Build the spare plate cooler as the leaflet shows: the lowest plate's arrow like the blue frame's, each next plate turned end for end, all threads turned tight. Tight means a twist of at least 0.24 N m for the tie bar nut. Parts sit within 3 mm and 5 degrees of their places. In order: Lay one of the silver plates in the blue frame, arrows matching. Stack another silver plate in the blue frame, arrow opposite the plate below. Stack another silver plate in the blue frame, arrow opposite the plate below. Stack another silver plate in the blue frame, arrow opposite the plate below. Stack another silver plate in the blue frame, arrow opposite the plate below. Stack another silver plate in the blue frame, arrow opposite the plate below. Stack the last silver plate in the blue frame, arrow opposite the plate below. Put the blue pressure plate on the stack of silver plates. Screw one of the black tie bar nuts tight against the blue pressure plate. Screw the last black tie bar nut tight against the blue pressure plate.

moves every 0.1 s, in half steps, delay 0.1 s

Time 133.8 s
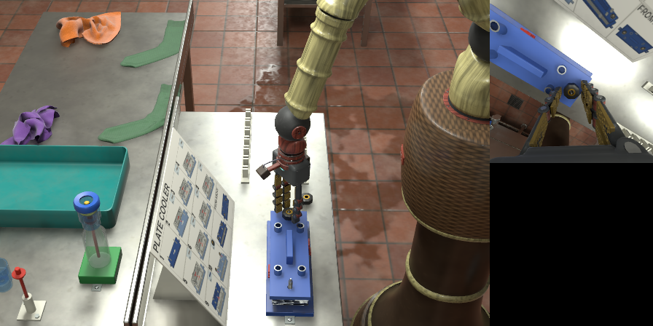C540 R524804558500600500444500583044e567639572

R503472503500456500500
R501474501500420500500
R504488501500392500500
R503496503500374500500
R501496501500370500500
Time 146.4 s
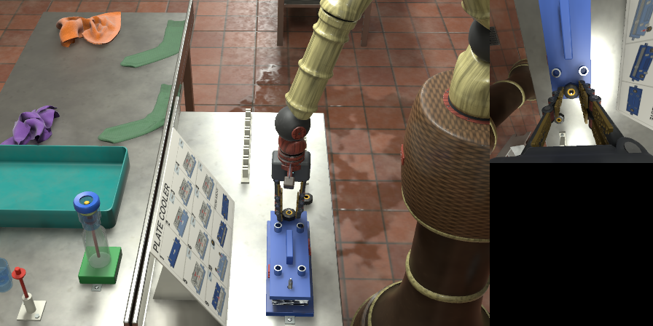C540 R524805558500600500404500529033e569641573

R501496501500620500500
R501496501499578501500
R503498503500534500500
R504498501501506501500
hold
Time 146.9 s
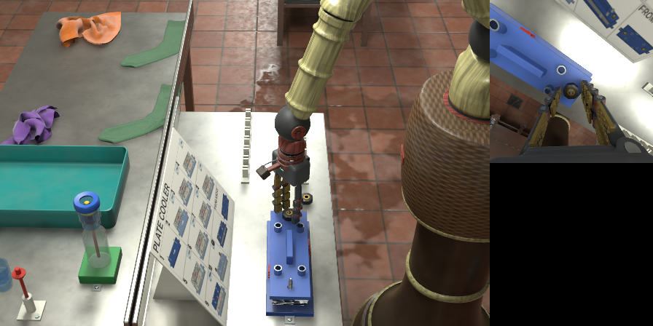C540 R524805558500600500444500583044e569641573

hold
hold
hold
R501484501500480500500
R501472501500456500500
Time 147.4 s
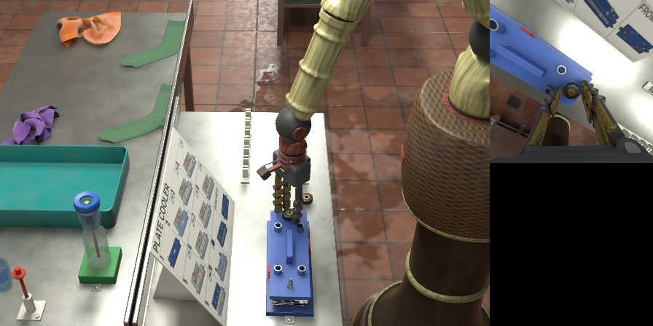C540 R524804558500600501441499581044e570641573

R501474501500420500500
R503486503500392500500
R503496503500376500500
R503498503500372500500
R503498503501370499500
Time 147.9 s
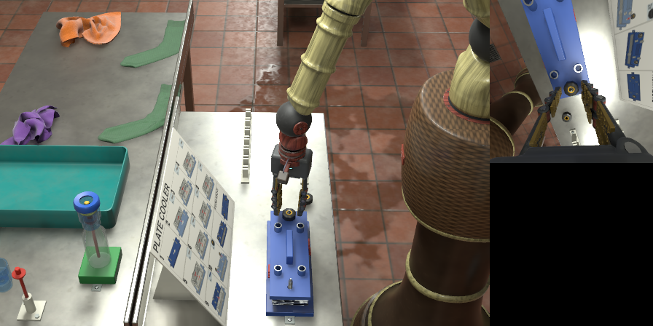C540 R524801558499600500400499504044e571639573

R503496503501370499500
R501496501500372500500
R503496503499372499500
R503496503500370500500
R503496503500370500500
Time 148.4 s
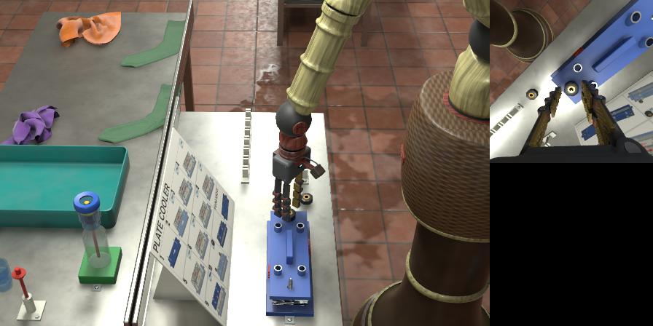C540 R524801558499600500452500412044e571638573

R503498503500372500500
R501498501500372500500
R501496501500372500500
R501496501500370500500
R501496501500370500500
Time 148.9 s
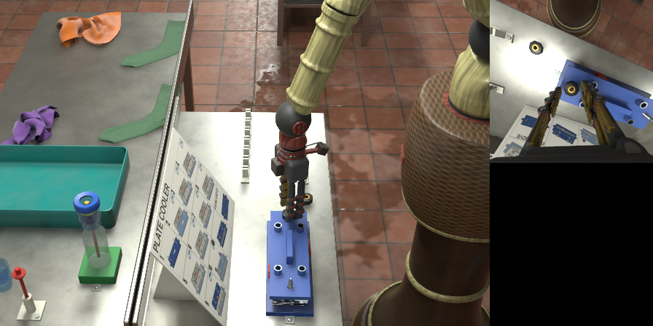C540 R524801558500600500558500418044e571639573

R501500501500376500478
R501510501500402500500
R503520503500432500500
R503516503501466501500
R501506501
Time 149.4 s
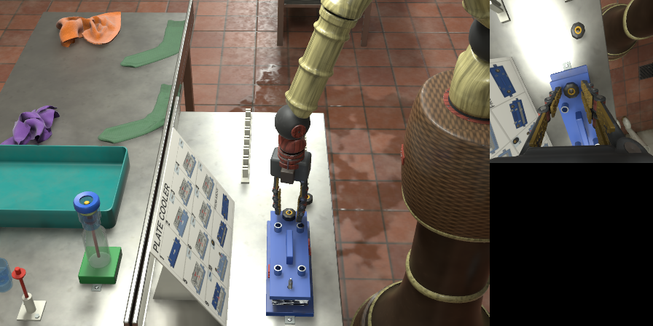C540 R524805558500600500598500479042e569641573

R501496501500498500500
hold
R501496501
hold
hold
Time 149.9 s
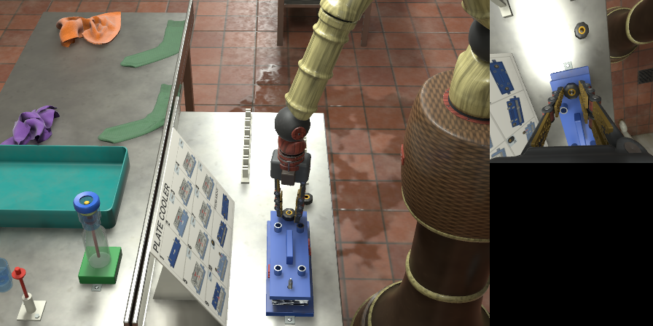C540 R524805558500600500598500480033e569641573

R501496501499544501500
R503496503499588501500
R503496503500612500500
R501496501500612500500
R501496501501614501500
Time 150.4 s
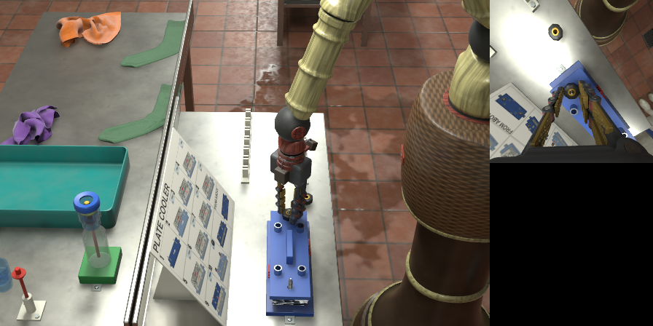C540 R524805558500600500565500424033e569641573

R501496501501614501500
R501496501501614501500
R501496501501612501500
R501496501501612501500
R501496501501610501500
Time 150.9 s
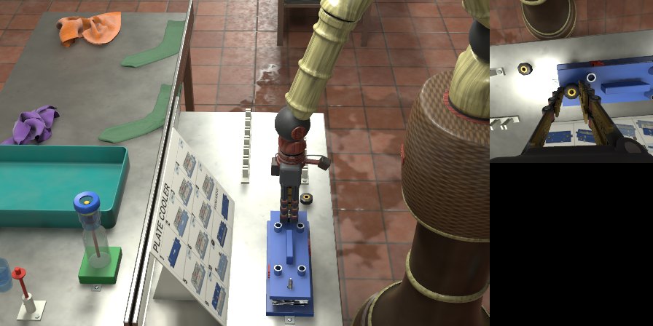C540 R524805558500600500473500404033e569642573

R501496501501600501500
R501496501501586501500
R501496501501578501500
R501496501501574501500
R500496503500574500500
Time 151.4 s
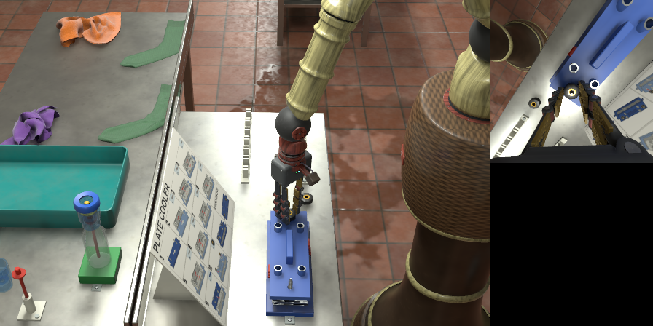C540 R524805558500600500414500449033e570642573

R500496503500576500500
R500496503500576500500
R500496503501576501500
R500496503501574501500
R500496503500576500500
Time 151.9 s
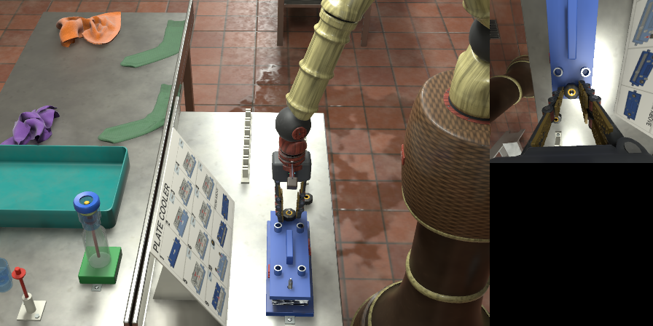C540 R524805558500600500401500512033e570642573

R501496504500576500500
R501496504500572500500
R501496504500550500500
R501496504501526501500
hold
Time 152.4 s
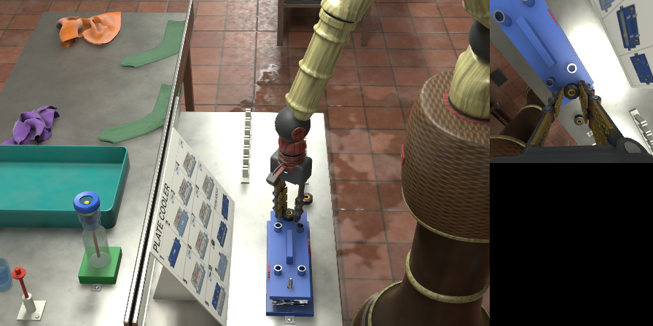C540 R524805558500600500417500556033e570642573

hold
hold
R503496506500520500500
R503496506500540500500
R503496506500550500500
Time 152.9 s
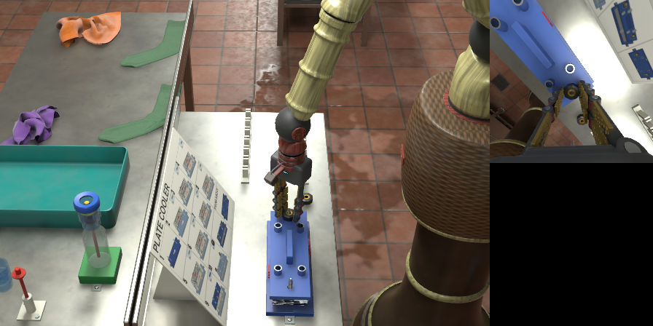C540 R524805558500600500425500566033e570642573

R506496506501546501500
R507496507503532500500
R506496506503518500500
hold
hold
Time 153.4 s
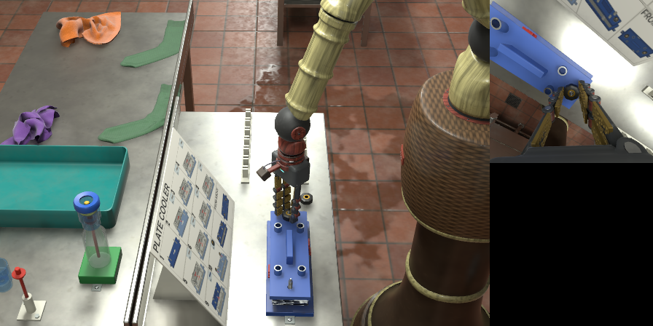C540 R524805558499600499441500581032e570642573

R507496504501504499510
hold
hold
hold
R503496503
hold
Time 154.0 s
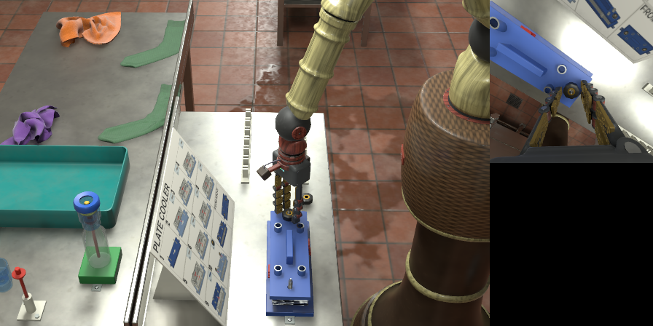C540 R524805558500600500442500582042e570642573

R503492503
R507468510500496500500
R510442521501488501500
R517438537500456500500
R525454549500424500500
R526476553500404500500
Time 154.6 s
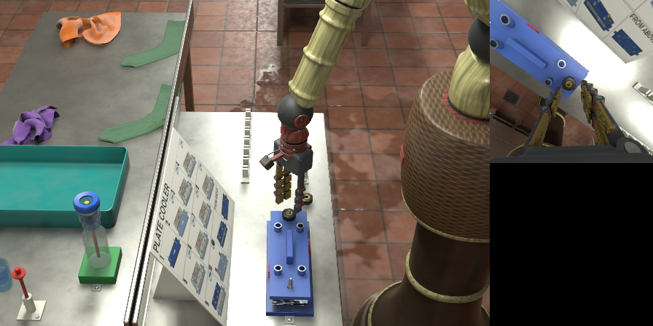C540 R526795563499600500428499569042e576633578

R522488549500398500500
R522496546501398499500
R520498545501398499500
R523502548501398499500
R523506548500398500500
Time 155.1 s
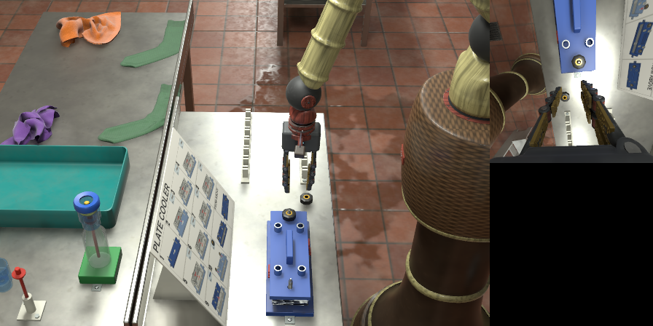C540 R532794575500600500401500489042e578630585

R522512546500398500500
R522518544500398500500
R517522539503398500500
R516528535501398501500
R516536530500400500500
